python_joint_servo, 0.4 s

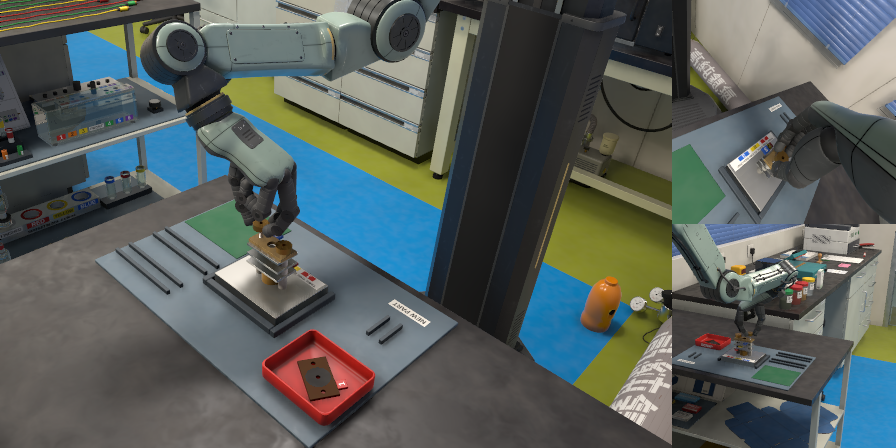R joints 12 30 65 33 -114 -116, 581 -15 127, 0 0 -100, -38 92 0, 15, tips 20 38 148, 31 70 149, 8 74 149, -14 52 67. Torso joints 762. Base. Camera 1066 584 641, -61 -57 -56, -71 70 8
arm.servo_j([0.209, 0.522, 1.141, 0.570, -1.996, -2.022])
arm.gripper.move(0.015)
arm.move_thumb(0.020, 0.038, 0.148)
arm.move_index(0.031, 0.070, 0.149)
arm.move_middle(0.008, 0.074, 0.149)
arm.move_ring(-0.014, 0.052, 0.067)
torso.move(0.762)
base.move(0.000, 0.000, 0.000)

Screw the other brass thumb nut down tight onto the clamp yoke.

arm.servo_j([0.214, 0.530, 1.120, 0.570, -1.997, -2.026])
arm.gripper.move(0.000)
arm.move_thumb(0.020, 0.045, 0.146)
arm.move_index(0.030, 0.067, 0.148)
arm.move_middle(0.008, 0.071, 0.148)
